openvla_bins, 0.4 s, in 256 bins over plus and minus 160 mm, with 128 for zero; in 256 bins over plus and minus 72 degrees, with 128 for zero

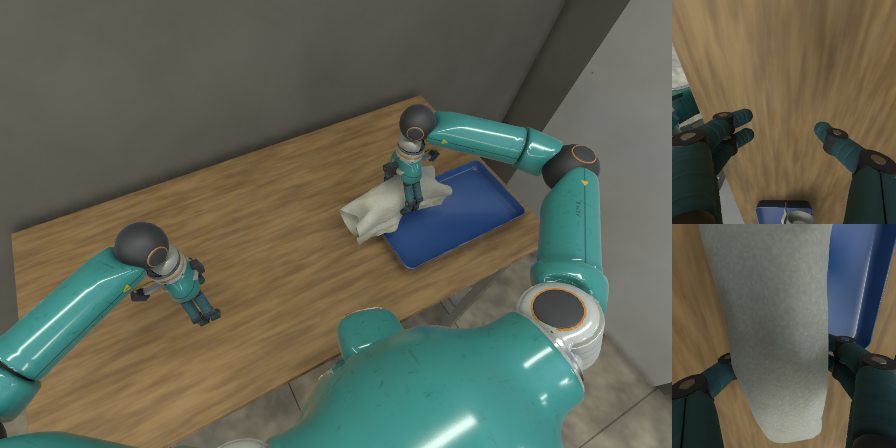R 156 -71 946, -3 56 83, 47 74 -48, 68, tips 0 -43 145, 12 42 147, -12 43 147. L -266 147 761, 9 48 87, -43 -77 47, 65, tips 0 41 145, 12 -41 146, -12 -40 146. Base. Camera 869, 4 -54 -84

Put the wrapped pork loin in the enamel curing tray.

185 97 154 128 127 128 108 128 128 128 128 128 128 128 128 128 128 128 128 128 128 128 130 128 128 128 128 128 128 128 128 128 128 128 128
